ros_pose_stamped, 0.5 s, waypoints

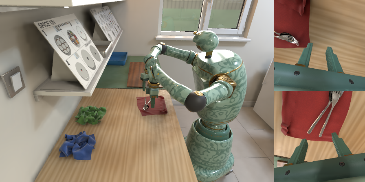R 538 -7 103, 1 0 -100, 87 50 1, 58. L 521 216 112, 0 -1 -100, 0 100 -1, 33. Base. Camera 615 1111 676, 0 -88 -47, -100 -1 2
right_pose: {position: {x: 0.5380, y: -0.0072, z: 0.1030}, orientation: {x: 0.500, y: 0.866, z: 0.001, w: 0.003}}
right_gripper: {position: 0.0584}
left_pose: {position: {x: 0.5213, y: 0.2163, z: 0.1122}, orientation: {x: 0.000, y: 1.000, z: -0.004, w: 0.001}}
left_gripper: {position: 0.0333}
base: {forward: 0.0000, left: 0.0000, turn_left: 0.000}

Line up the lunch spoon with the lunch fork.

right_pose: {position: {x: 0.5431, y: 0.0369, z: 0.0647}, orientation: {x: 0.740, y: 0.673, z: 0.000, w: 0.001}}
right_gripper: {position: 0.0524}
left_pose: {position: {x: 0.5213, y: 0.2164, z: 0.1122}, orientation: {x: -0.001, y: 1.000, z: -0.004, w: 0.001}}
base: {forward: 0.0000, left: 0.0001, turn_left: 0.000}
